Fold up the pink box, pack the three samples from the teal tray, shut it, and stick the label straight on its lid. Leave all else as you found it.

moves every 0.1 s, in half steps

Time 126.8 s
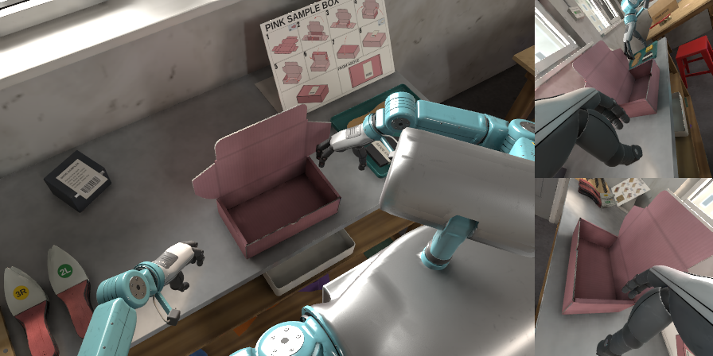C556 R541755435500600500401500516085t515497624i521597626m504596625e635717420 L453750359515598512460518410040t515481624i521425625m504425625e434688265

hold
hold
hold
hold
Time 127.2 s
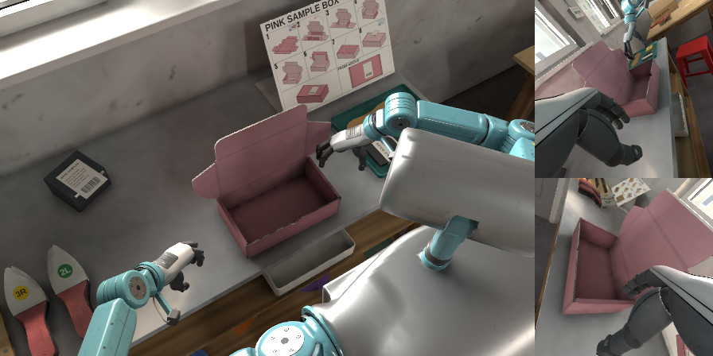C556 R541756436500600500401500516085t515497624i521597626m504596625e635717420 L453750359515598512460518410040t515481624i521425625m504425625e434688264

hold
R464506488506478501500 L493506548497482484500
R427512473513454504500 L484510592495466466500
R408516468517444503500 L480514615491458459500
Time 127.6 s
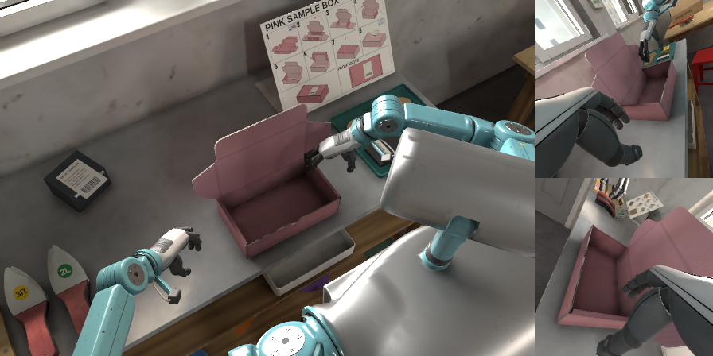C556 R531757432498600506400498495085t515497624i521597626m504596625e628719421 L451751372528595513477520405040t515481624i521426625m504425625e431692271

R412516469517446503500 L482514614491456459500
R416516467513448504500 L486512614494456461500
R418524471507454503500 L483512610494456461500e495534584
R429548477489470496500 L473504597494456461500e499522569
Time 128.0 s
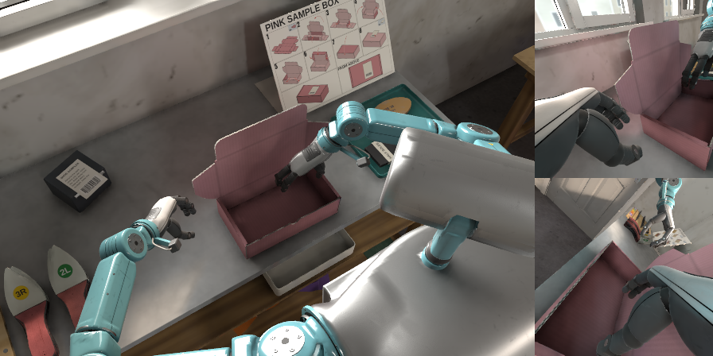C556 R516761427493599511407498463085t515497624i521597626m504596625e610723423 L449753392548586518508516402040t515481624i521425625m504425625e429701290

R447572484476488488500 L466496580494456461500e501512557
R470588493480498491500 L462488569494456461500e501508546
R488594498 L462486567494458462500e503506546
R498572500500502500500 L464490577496468472500e508508562
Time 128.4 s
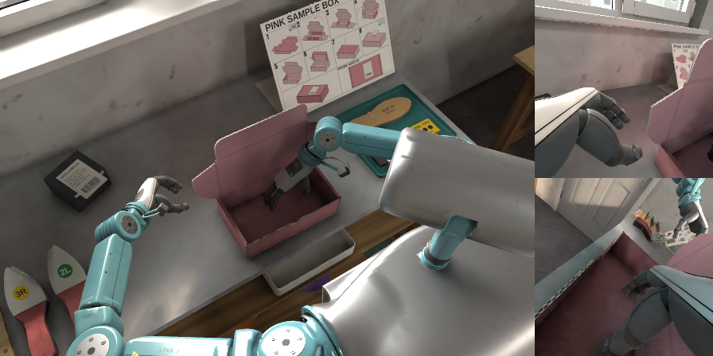C556 R508780424499600499409498458085t515497624i521597626m504596625e598728419 L441750411564569533544502410040t515481624i521425625m504425625e429704301

R500544500 L467494584499480482500e514512577
R500530500 L481498558
R502524500 L493500521500496498500
R502518500
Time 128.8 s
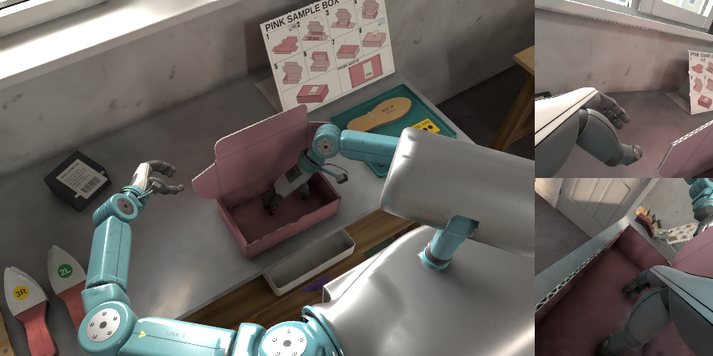C556 R508784424498600500409498459086t515495624i521597626m504596625e597730417 L438750420566566536549499413040t515481624i521425625m504425625e431705312

Rm500501501
Rm500502501
Rt500503501
Rm500503502 L498500502
Rt499504501 L513502508
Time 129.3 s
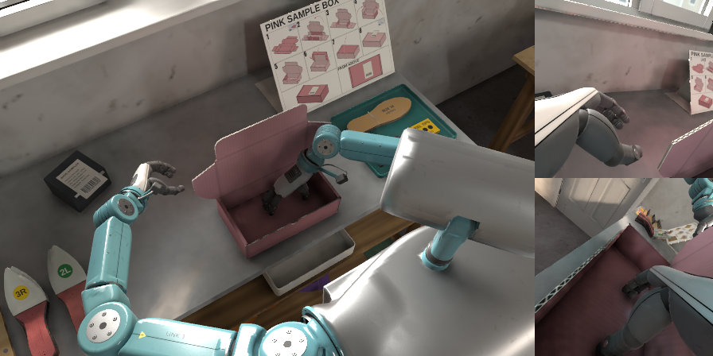C556 R507784424498600500409498459086t516495624i521597626m504595625e597730417 L438750420566566536549499413040t515481624i521425625m504425625e431705312

Rm500504502 L542506520502500502500
Rt499504501m500504501 L556508511505500505500
Rt499505501m500505501 L551506480511500508500
L540502459513500508500
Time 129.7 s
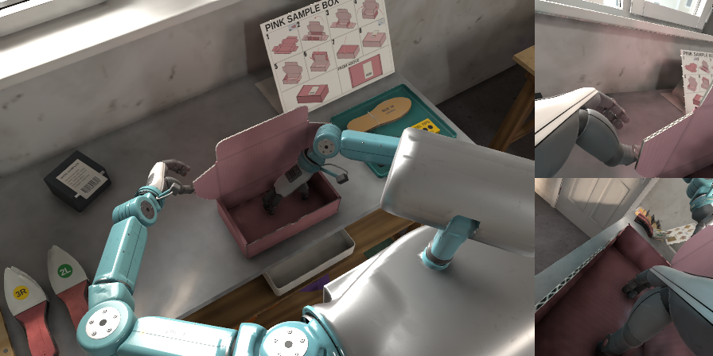C556 R508784425498600500409498459086t516496625i521597626m505595626e597730417 L448751420563567539549504413040t515480624i521425625m504425625e430704310

Rm499505500 L535502464511500504500
L533502477509500503500
Rt498505500m499506500 L533504479507502503500e497498480
L543504487502502500500t502502500
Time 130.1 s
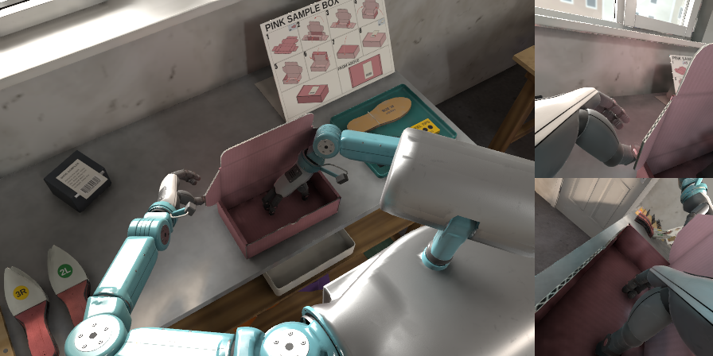C556 R508784424498600500409498459086t516496625i521597626m505596625e597730417 L455751414561566544549512414038t514479624i521425625m504425625e429701304

Rt498505500 L551504500495500497500
L556502519489500494500t503504501
Rt498506501 L555500538484500490500
L552498548487500492500t504503501
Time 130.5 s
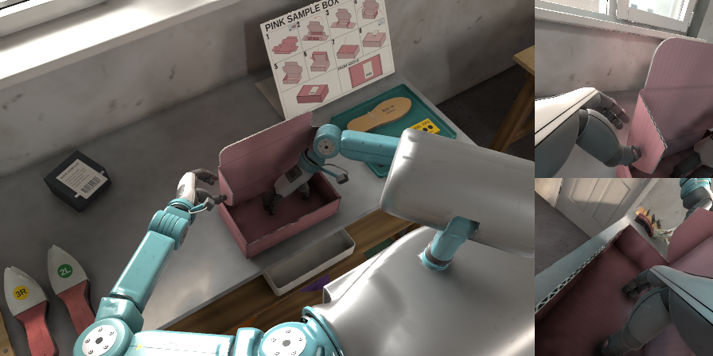C556 R508784424498600500409498459086t515496624i521597626m504596625e597730417 L466751416564566539549505413040t513481624i521425625m504425625e431707307

Rm499506501 L549498551491498493500
L532500537495498497500
Lt503500500
L499502506
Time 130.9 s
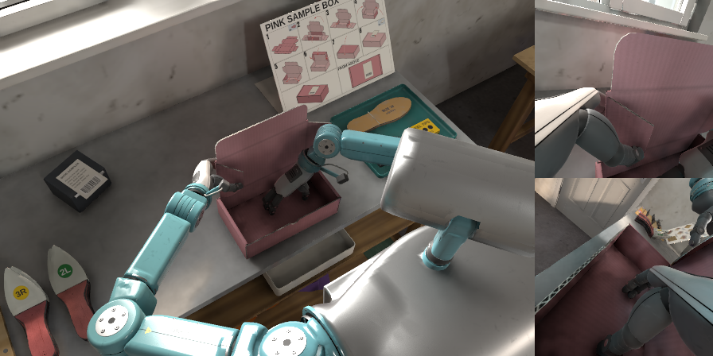C556 R508784425498600500409498459085t515497624i521597626m504597625e597730417 L473751423565566537549500413043t516483625i521425625m504425625e433709315

R502518500m499506500 Lt502499500
Lt501498500
Rt498506501 Lt500499500i500503501m500504501
L499502504t499499500i500508501m500509501
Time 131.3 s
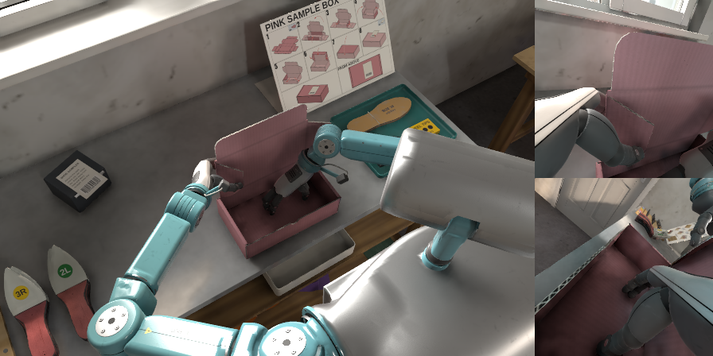C556 R508784425498600500409498459086t515497624i521597626m504597625e597730417 L473751423565566537549500413042t516483625i521426625m504426625e433709315

L497502505i500511500m500512500
Li500513500m500513500
Lt500493499i499502499m500500499
Lt500491499i499499499
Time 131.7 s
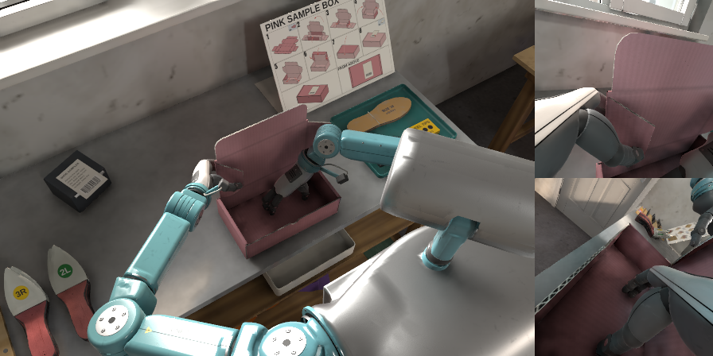C556 R508784425498600500409499459086t515497624i521597626m504598625e597730417 L472751423565566537549500413031t515483625i521437626m504438626e433709315

Rm499504501 Lt500485498i499502499m500500499
L499502504i500506498m500503499
Rm500503501 Li500508498
L497502505t501492499i500509498m500505499
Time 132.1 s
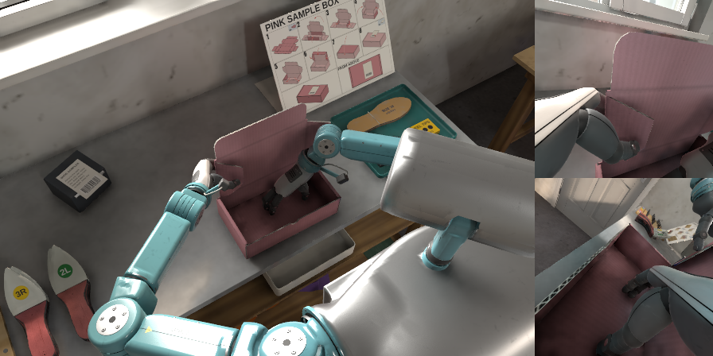C556 R508784425498600500409498459086t515497624i521597626m504598625e597730417 L472751423565566537549500413020t515473624i521438624m504437625e433709315

Rm500503500 Li500508498
Rt498506500 L496500503t501492498i500508498
Rm500502500 L496500503t500491498i500508498m500504499
L497500505t500490497i500508497
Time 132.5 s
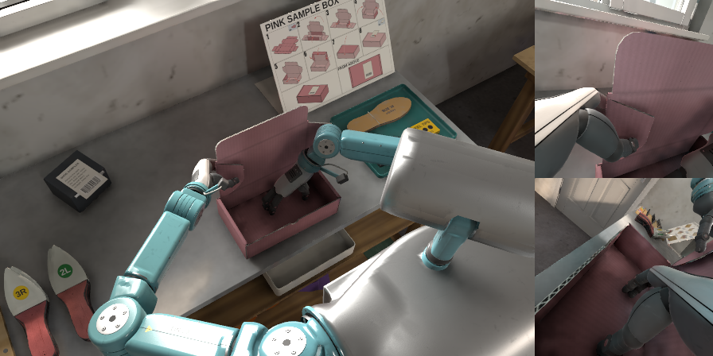C556 R508784425498600500409498459086t515497624i521597626m504598625e597730417 L472751424565566537549500413012t516468623i521443624m504441624e433709315

Lt500490497i499508497m500504499
Rt498506501m500501501 L496500503t500494499i499507498
L496500503
Lt501492498i500508497m501503499
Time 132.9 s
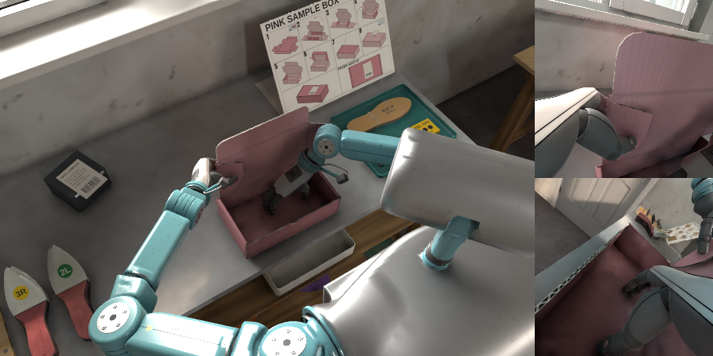C556 R508784425498600500409498459086t515496624i521597626m504598625e597730417 L472751424565566537549500413005t515465623i520446624m504444623e433709316

Rm500500501 Li500507498
Lt501494498i500505498m500501500
Rt498507501 Lt501492498i500506498m500501500
Lt501491497i499507497m500502499
hold
Rm500500501 Li499508497m500504499
Lt500491498
Rm500499501 Lt500492498
Li500507498
Rt498508502 Lt501493498i500505498m500503499
L496504501t500495499i500504499m500502499
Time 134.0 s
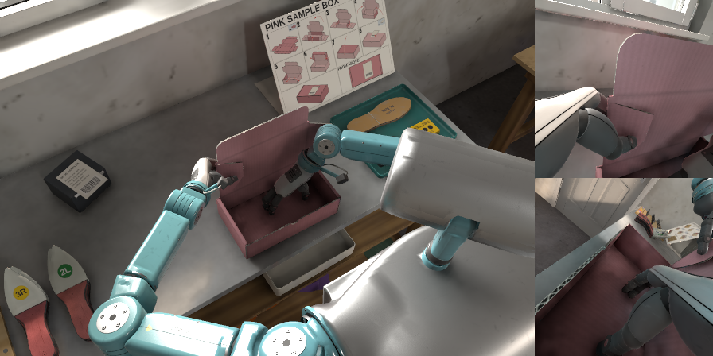C556 R508784424498600500409498459086t515496625i521597626m504597625e597730417 L472751424565566537549500413004t515465623i521446624m504446624e433709316

Lt500496499i500501499
Lt500497500i500502500m500501500
Rm500499501 L498504502498500500500t500497499
Lt500496499i500504499m500502499
Rt498508500 Lt500497499i500502499
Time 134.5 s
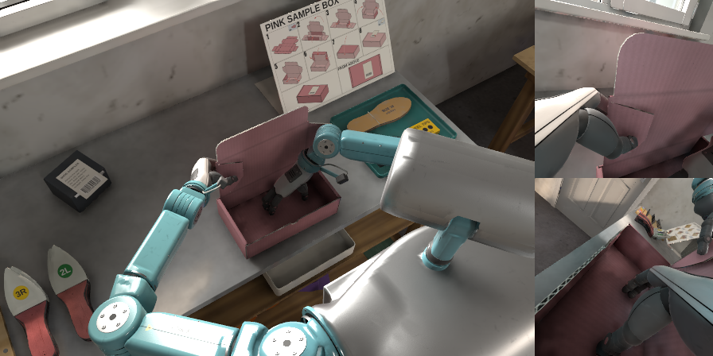C556 R508784424498600500409498459086t515497625i521597626m504597625e597730417 L472751424565566537549500413005t516466624i521446625m504446624e433709316

L500504500t500499500i500501500m500501500
Rm500498501 L500504498t500501500i500499500m500499500
L499502496i500498500m500498500
L499502496t500502500i500498500m500498500
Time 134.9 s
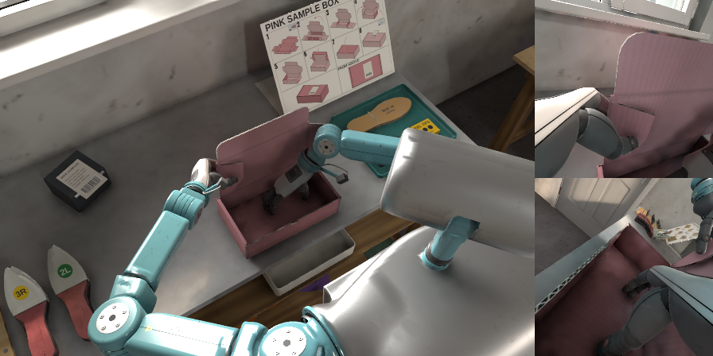C556 R508784425498600500409498459086t515496624i521597626m504598625e597730417 L472751424565566537549500413009t516468624i521445625m504444624e433709315

L499502496t500502500i500498500m500498500
L499502496t500504500i500495500m500495500
Rm500498500 L501502496t500510500i500486500m500487500
Rt498508501 L501502496t500515499i500481499m500485499
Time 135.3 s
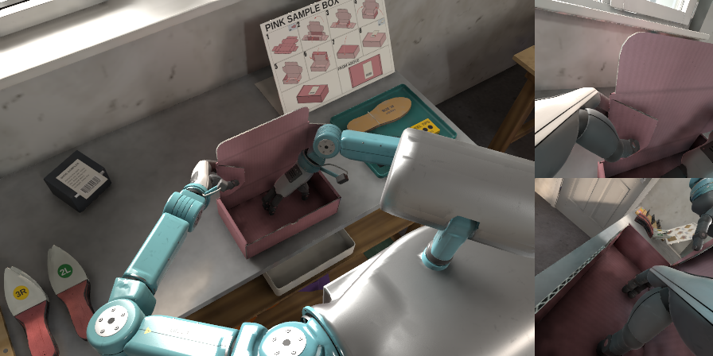C556 R508784425498600500409498459086t515497624i521597626m504597626e597730417 L472751423565566537549500413017t516472624i521440625m504440625e433709314

L500500498t500515499i500485500m500486500
L497500496t500512499i500494500m500493501
Rm500497501 L483500484m500498501
Rt498509501 L463502470t500503500e485476468
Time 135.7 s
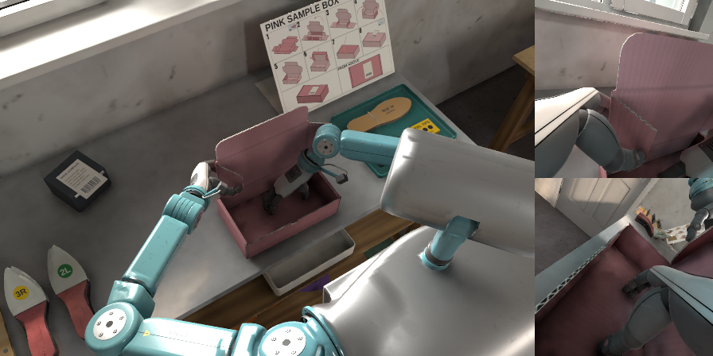C556 R508784424498600500409498459086t515497624i521597626m504598625e597730417 L471751421565566537549500413049t515489623i521425625m504425625e432709312

L448502466t500498501i500501500
L442502469t500494501
L439502473t500492501
L439500475t500493500
